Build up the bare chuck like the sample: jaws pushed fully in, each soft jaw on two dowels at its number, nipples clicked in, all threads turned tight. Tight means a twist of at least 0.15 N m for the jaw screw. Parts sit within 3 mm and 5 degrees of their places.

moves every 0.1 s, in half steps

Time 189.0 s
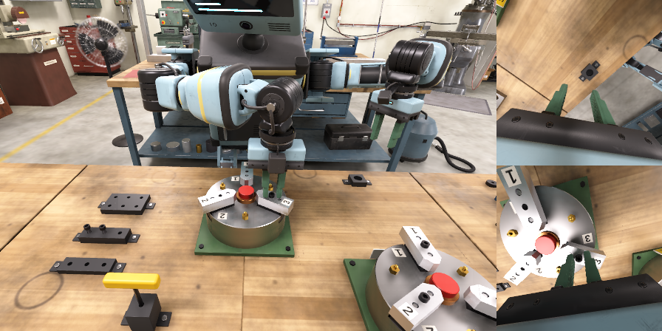C532 R514592362499600499600501508019e449544403 L593580405499600500454500589044e645546459

R498498498500384502500
R500498500500384502500
R502502502500384500500
R500500500500384500500e498500500
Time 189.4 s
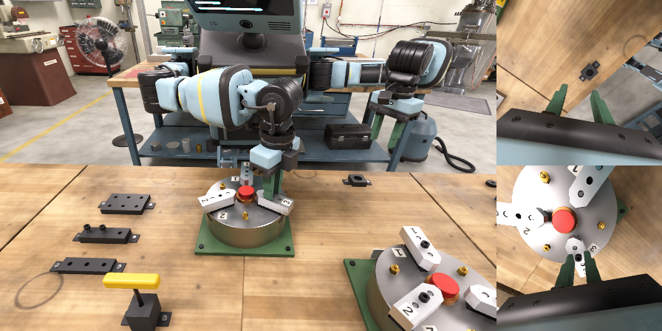C532 R514591362499600499556501583019e449545403 L593580405499600500454500589044e645546459

R500500500500384500500
R500500498500384500500
R500500498500384500500e502498500
R500500500500384500500
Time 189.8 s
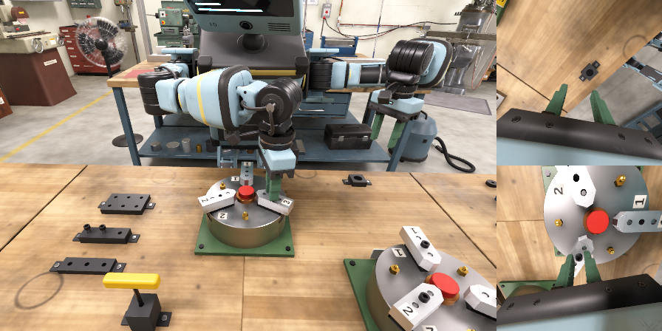C532 R514592362499600499482501598019e449545403 L593580405499600500453500589044e645546459

R500498500498384500500
R500502500498384500500
R500500500500384500500e500498500
R500500500500384502500
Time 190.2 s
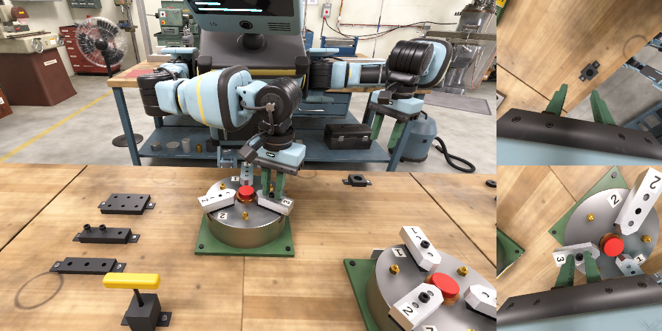C532 R514592362500600499408500539019e449546403 L592580405499600500454500589044e645546459

R500500500498384502500
R500500500500384500500e500502500
R500500500500392500500
R500500500500432500500
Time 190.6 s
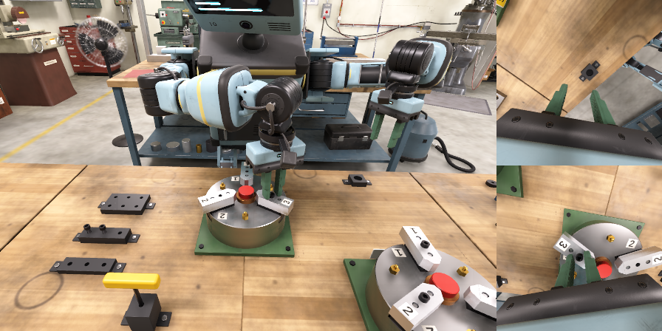C532 R514591362499600499411499455019e449546403 L592580405499600500454500589044e645546459

R500502500500476500481
hold
hold
hold
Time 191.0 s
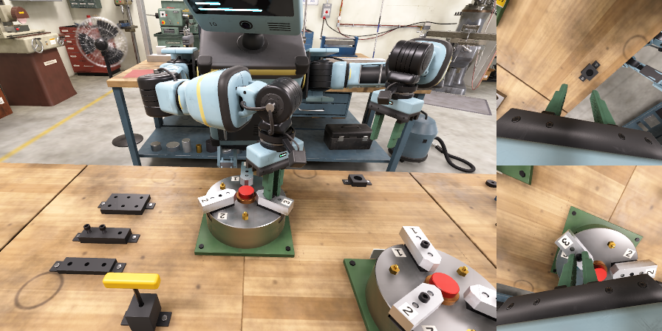C532 R514592362499600499416499446012e449547403 L592580405499600500454500589044e645546459

hold
hold
R502500502500548500500
R502500502500594500500e498494502
R502500500500610498500
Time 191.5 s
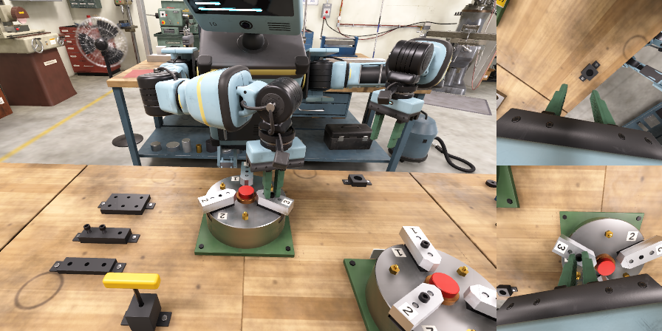C532 R514592362499600499401499488012e449546403 L592580405499600500454500589044e645546459

R502500500500612498500
R502500502500612500500e502494500
R502500502500610500500
R502500502500610498500
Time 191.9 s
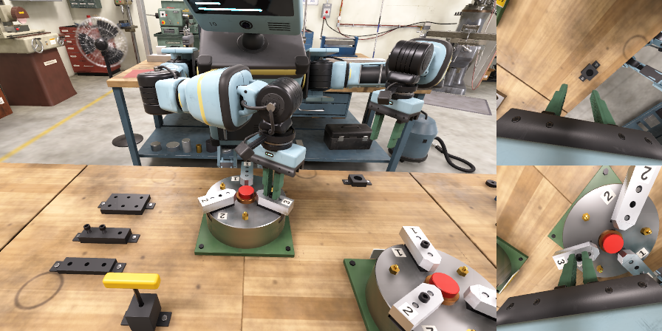C532 R514592362499600498426500567012e449545403 L592580405499600500454500589044e645546459

R502500502500612498500
R502500502502614498500e498494502
R502500502502614498500
R502500502500616500500
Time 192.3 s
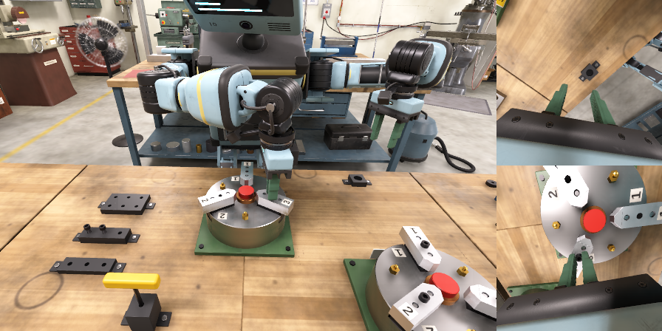C532 R514592362499600499503501600012e449545403 L592580405499600500454500589044e645546459

R502500502500616500500
R502500502500616498500e500492500
R500500500500616498500
R500500500500616498500
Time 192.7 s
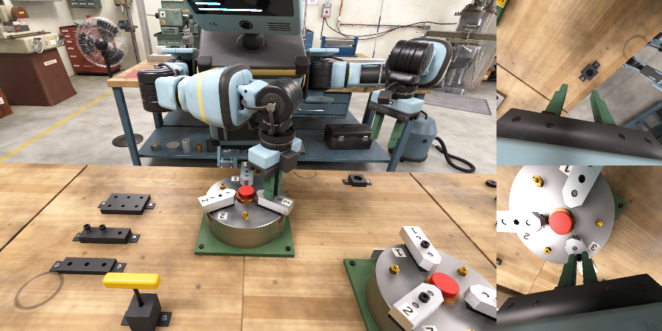C532 R514592362499600499580502560012e449544403 L592580405499600500454500589044e645546459

R502500502502618498500
R502500502500618498500e500492500
R502500502500616500500
R500500502500616498500
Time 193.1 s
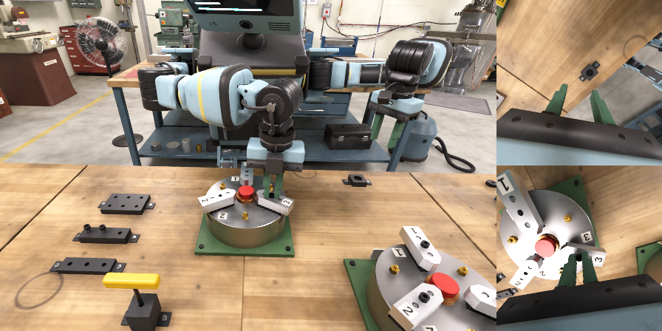C532 R514592362499600499597501475012e449543403 L592580405499600500454500589044e645546459

R500498502500616498500e500496498
R500498502502616498500
R502498502500618498500
R502498502500586500500e500492502
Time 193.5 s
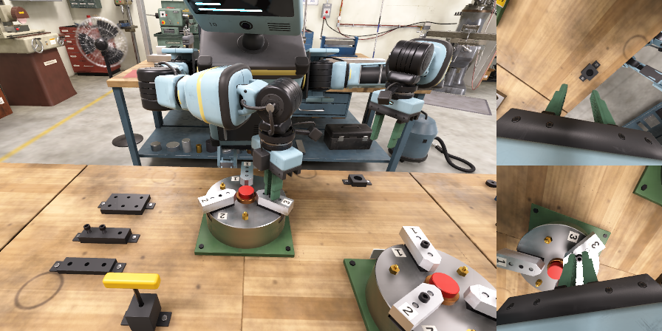C532 R514592362499600499545499411012e448543403 L593580405499600500454500589044e645546459

R500498500500538500500
R498498500500510500500
hold
hold
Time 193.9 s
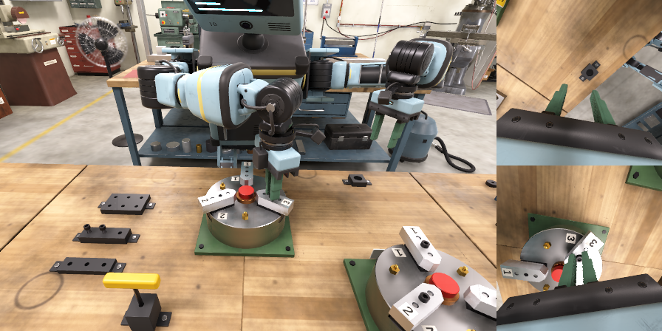C532 R514592362499600499537499407012e449542403 L593580405499600500454500589044e645546459

R496498501502548500500
R495498503502590500500
R495500503500568500500
hold
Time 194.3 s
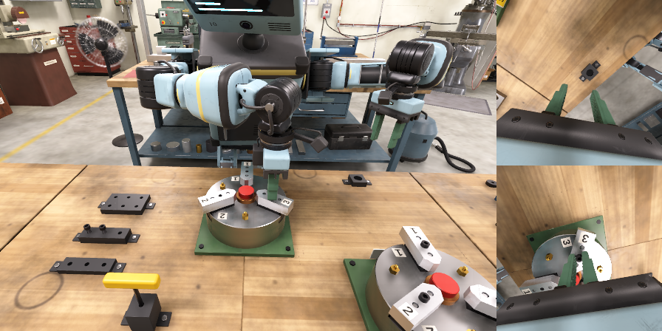C532 R514592362500600498494498400012e448542403 L593580405499600500454500589044e645546459

R497500504502506502500
hold
hold
R497500504502500500510
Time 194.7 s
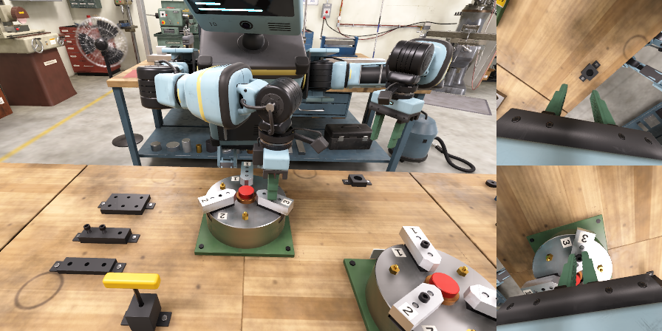C532 R514592362499600499493498400012e448542403 L593580405499600500454500589044e645546459

hold
hold
hold
R498498500
R500488500
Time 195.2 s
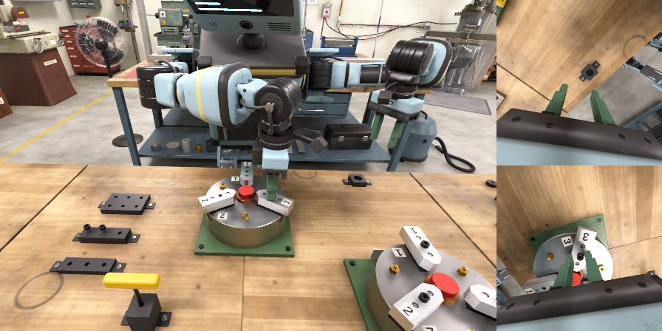C532 R514592363499600499493499400022e448542403 L593580405499600500454500589044e645546459

R496474499500498500504e498480502
R472464498500476500500e477476503
R442462496500448500500e447480503
R408482493500422500500e419494501
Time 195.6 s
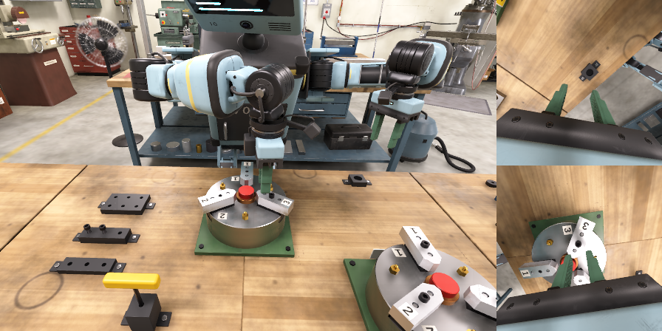C532 R507585362499600499513500401026e442538403 L593580405499600500454500589044e645546459

R388504492500404500500
R382516492500400500500
R386516492500402500500
R392516495502404502500e416512521
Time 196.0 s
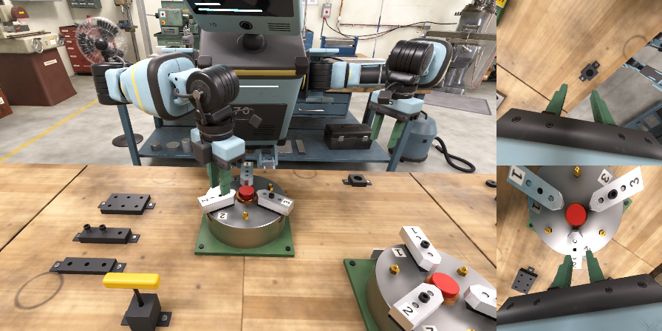C532 R482587360500600499576500435026e420542406 L592580405499600500454500589044e645546459

R394516495502406502500
R394516493500406500500
R392518493500406500500
R394514493500406502500
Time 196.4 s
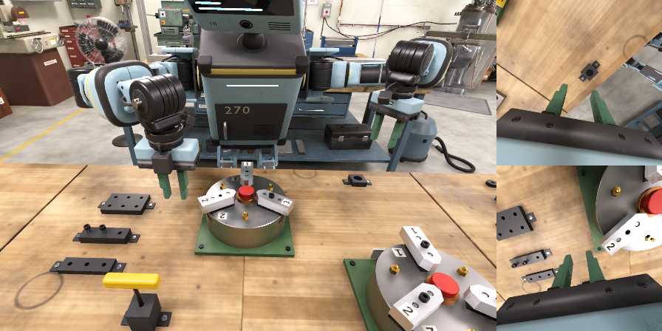C532 R459590359500600500600500501026e403546412 L592580405499600500454500589044e645546459

R398516494500408502500e443506532
R398516494500410500500
R400514494500412500500
R402516494502414502500
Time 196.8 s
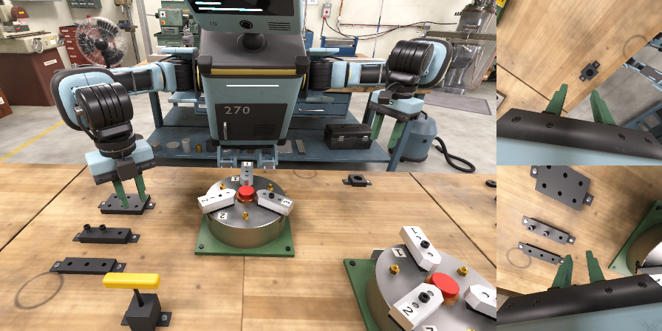C532 R439593358500600500581500558026e390548420 L593580405499600500454500589044e645546459

R406522493500418502500
R420542495500430500500
R440554496500446500500e477514521
R468550498500470502500e488512511
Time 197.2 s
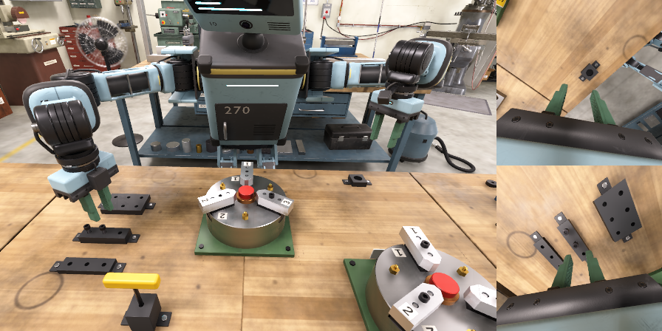C532 R418602356500600501533500594026e384552425 L592580405499600500454500589044e645546459

R490530499500490502500
R498514500
R500504500
hold
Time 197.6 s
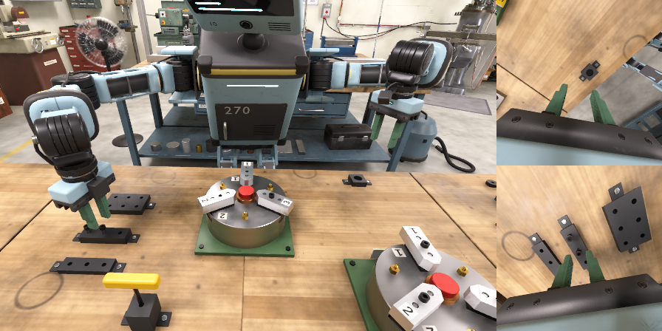C532 R417606356499600501528500596026e383554425 L593580405499600500454500589044e645546459

hold
hold
R500510500
R500520500
R500526500
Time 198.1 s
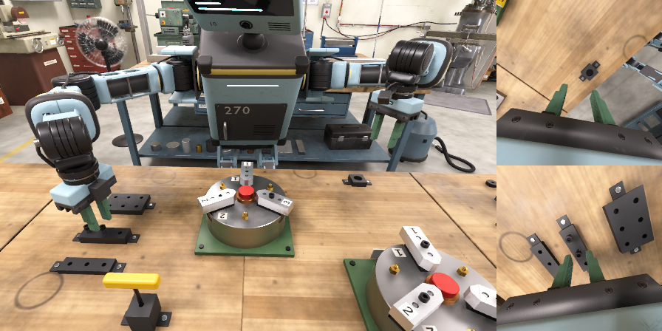C532 R417609356499600500529500596026e383555425 L593580405499600500454500589044e645546459

R500524500
R500514500
hold
hold
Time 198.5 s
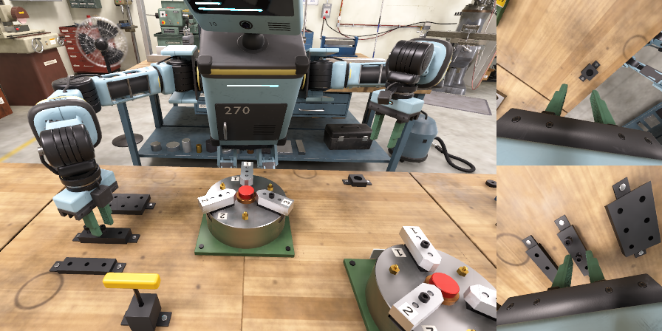C532 R417612356499600501529500596026e383556425 L592580405499600500454500589044e645546459

R500500500498498500474
hold
R500500500500500500500
hold
hold
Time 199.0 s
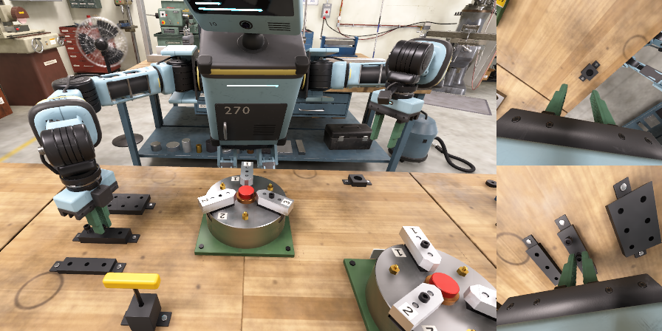C532 R417612356499600500528500596012e383556426 L593580405499600500454500589044e645546459

hold
R500486500
R500466500
R502438500500498500500
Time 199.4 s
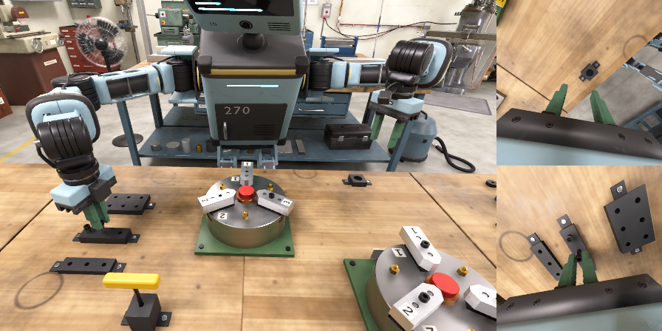C532 R417607356499600500528500596012e383555426 L592580405499600500454500589044e645546459

R510418501502490500500
R544418504500458500500e518460484
R578434507500422500500
R598456510500402500500
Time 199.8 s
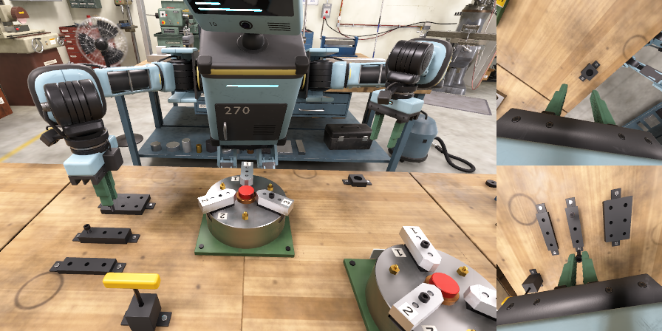C532 R429590357499600500486500599012e387548423 L593580405499600500454500589044e645546459

R604472508500396500500
R606480511502394500500e547488468
R606480511500392500500e556484463
R606478511500392500500e557486468
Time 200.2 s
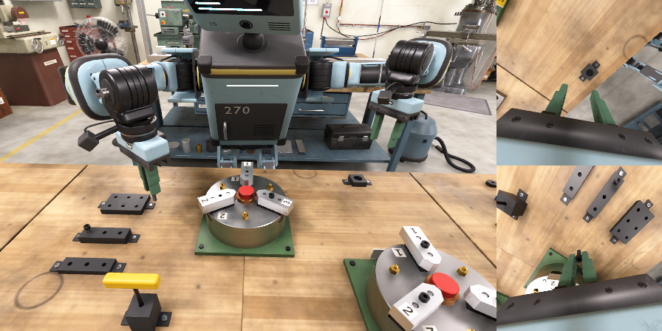C532 R452586360498600500418499558012e398545415 L592580405499600500454500589044e645546459

R606480511500394498500e563488466
R606478509500392498500
R604482510500394500500
R596486509500402500500
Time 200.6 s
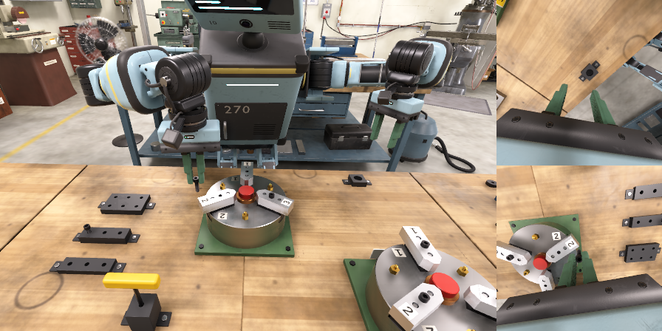C532 R475581362499600500402499480012e413543408 L592580405499600500454500589044e645545459

R582494507500416500500
R552510505500446498500e534500491
R522522503500476498500
R504516501
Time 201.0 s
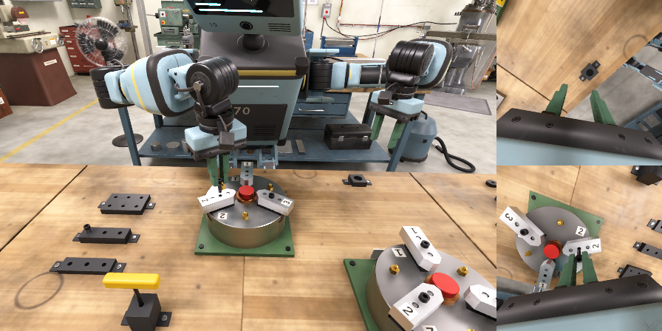C532 R485584363499600500414499449012e422543405 L593580405499600500454500589044e645546459

hold
hold
R500500500
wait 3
R500502500498500502500
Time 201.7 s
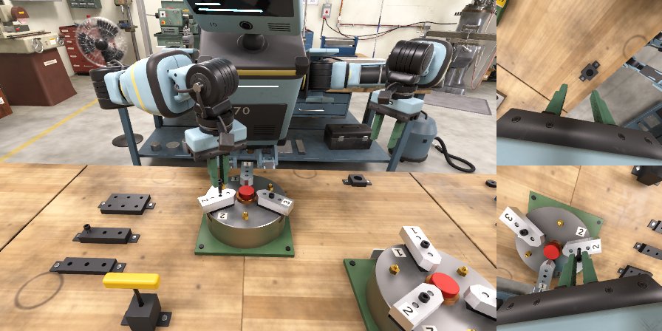C532 R485584363499600500414499448012e422544405 L592580405499600500454500589044e645546459

R500506500
R500508500
R500510500
R500510500
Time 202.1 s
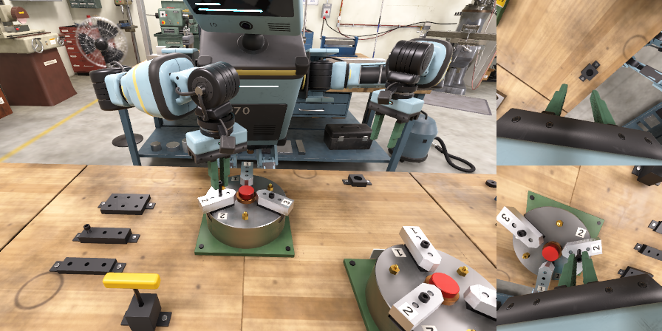C532 R485586363499600499414498448012e421544405 L592580405499600500454500589044e645546459

R500510500
hold
hold
hold
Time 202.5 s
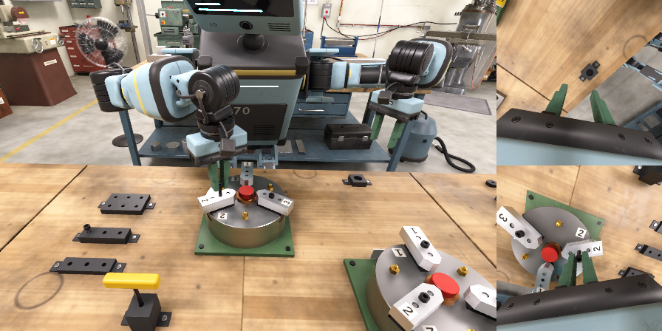C532 R485587363499600499414498448012e421545405 L593580405499600500454500589044e645546459

R500510500
R500518500
R500522498
R500520498
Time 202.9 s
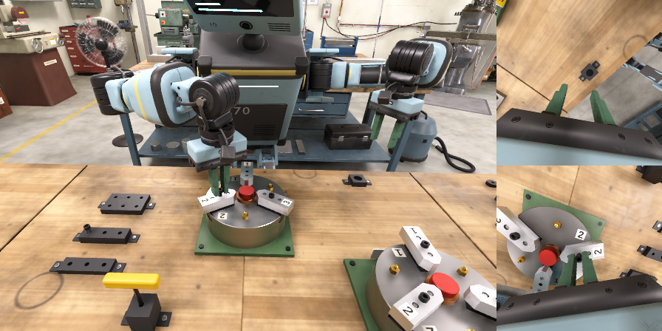C532 R485590363499600499414498448012e421547405 L592580405499600500454500589044e645546459

R502512500
hold
hold
R500500500500548498500
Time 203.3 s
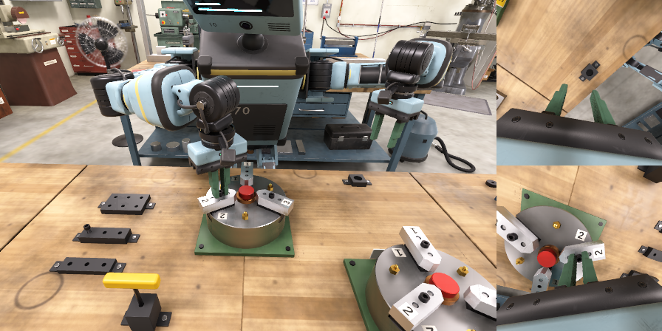C532 R485592363499600499412498453012e421548405 L592580405499600500454500589044e645546459

R500500500500598498500e500496500
R500500500500614498500
R502500500500616500500
R502500500500616500500e504494499
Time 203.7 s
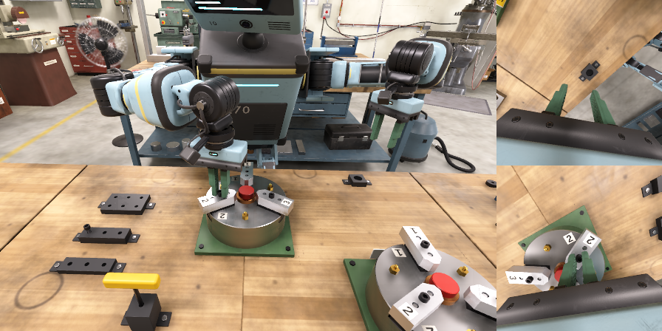C532 R485592363499600499407499537012e421547405 L592580405499600500454500589044e645545459

R502500500500614498500
R500500500500616498500
R500500500500616500500e502490500
R500500500500616500500
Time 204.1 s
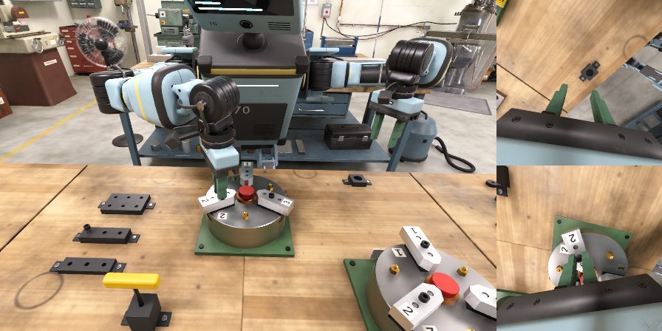C532 R485592363499600499469500595012e421546405 L592580405499600500454500589044e645546459

R500500500500616498500
R500500500500616498500e502496498
R502500500500616500500
R502500500500616500500
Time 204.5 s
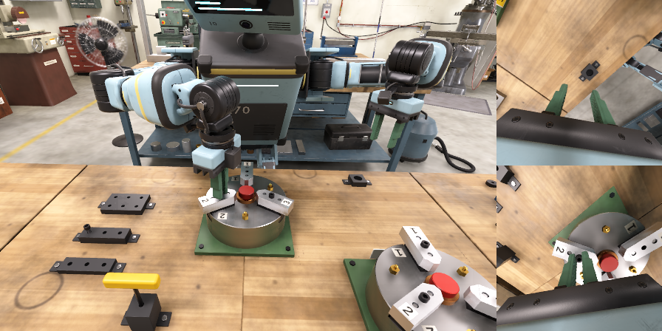C532 R485592363499600499555502584012e421545405 L592580405499600500454500589044e645546459

R502500500500616498500e500496500
R502500502500616498500
R502500502500616500500e502492500
R502500502500614500500
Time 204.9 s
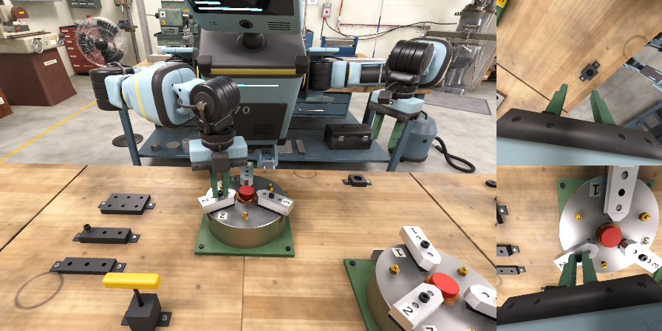C532 R485592363498600499598502521012e421544405 L592580405499600500454500589044e645545459

R502500500500616498500e498494502
R502500502500616498500
R502500502500616498500e500492500
R504500503500616498500
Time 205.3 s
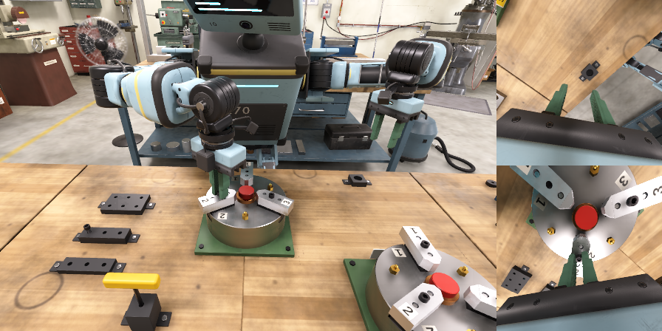C532 R485592363499600499571501429012e421543405 L592580405499600500454500589044e645546459

R504500503500616498500
R504500501500616498500e502490500
R504500501500608498510
R504500501500568500507
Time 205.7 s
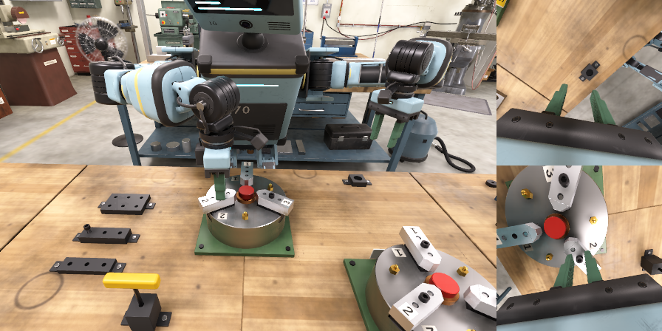C532 R485592363499600500503500400021e421541406 L592580405499600500454500589044e645545459

hold
hold
hold
hold
hold
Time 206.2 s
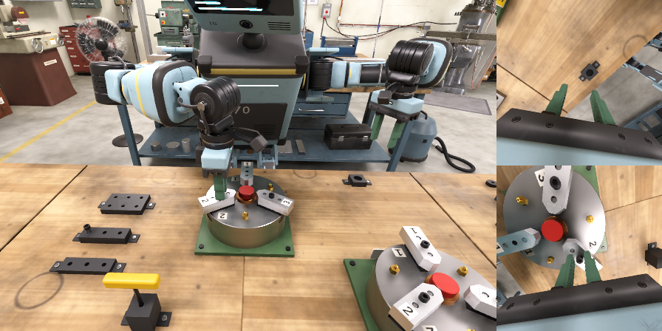C532 R485592363499600500493500400019e421541405 L592580405499600500454500589044e645546459

R500500500500452500500
R500500500500402500500
R498500500500384500500e498504500
R498500500500384500500
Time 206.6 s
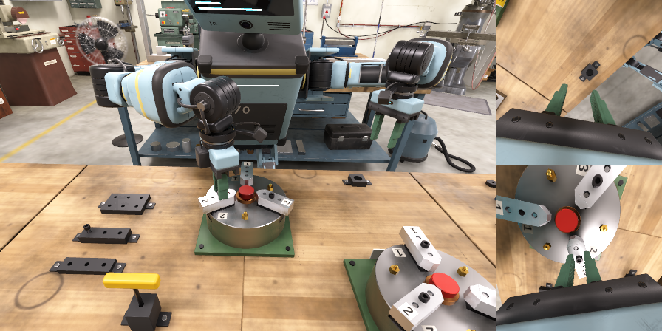C532 R485592363499600500550500413019e421542405 L593580405499600500454500589044e645546459

R500498500500384500500
R500498500500384500500e500502500
R500500500500384500500
R500500500500384500500
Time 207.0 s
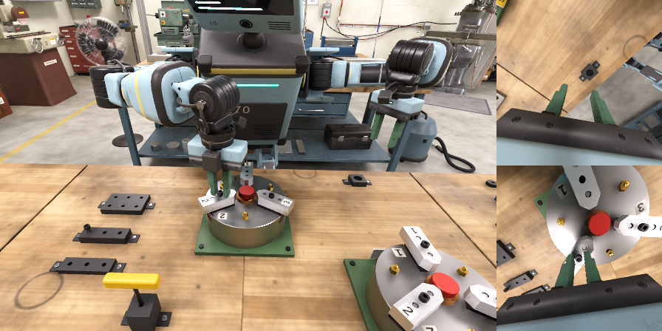C532 R485591363499600499599501484019e421543405 L592580405499600500454500589044e645545459

R500502500500384502500e502506498
R500500500500384502500
R502498500500384500500
R500498500500384500500e496502501
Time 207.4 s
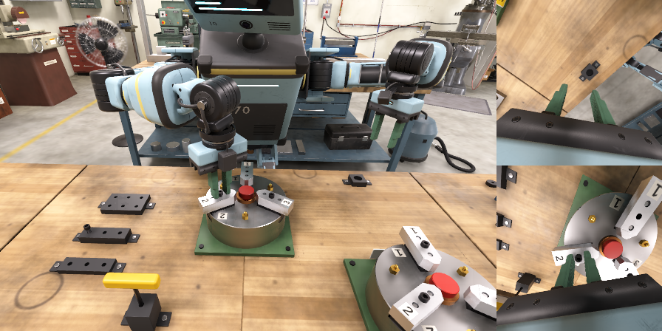C532 R485591363499600499575501566019e421545405 L593580405499600500454500589044e645546459

R498500500500384500500
R500500500500384500500
R500498500500384500500e500500500
R500500500500384502500
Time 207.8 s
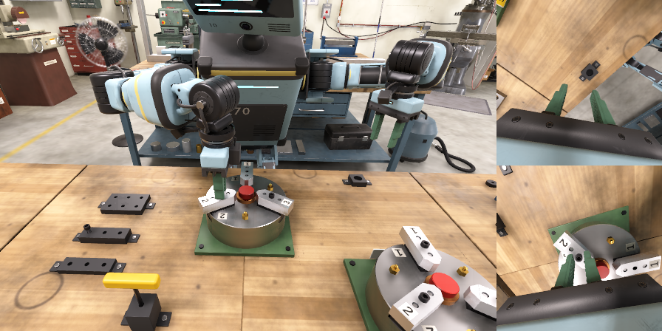C532 R485591363499600500496500600019e421546405 L593580405499600500453500589044e645546459

R500498500500384502500
R500502500500384500500e500500500
R500500500500384500500
R500498500500384500500
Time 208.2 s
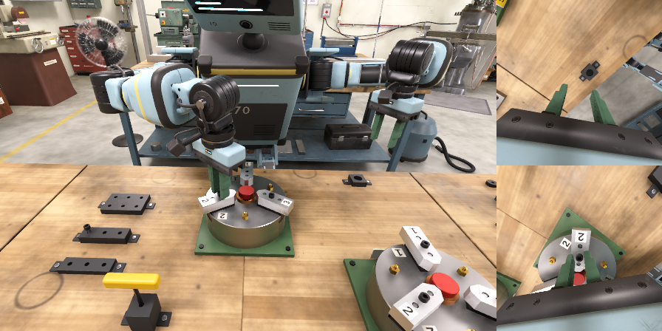C532 R485591363499600499420499560019e421546405 L592580405499600500454500589044e645546459

R500500500500384500500
R500500500500384500500e500498500
R500500500500384500500
R500498500500392500500
